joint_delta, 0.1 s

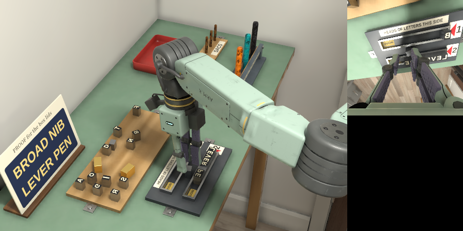R joints -56 104 84 117 73 96 -21, 628 -7 866, -9 10 -99, -65 -76 -2, 24. Torso joints 602. Base. Camera 753 870 1685, -9 -78 -62, -99 10 1

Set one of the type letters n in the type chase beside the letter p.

R517506517465461491321500
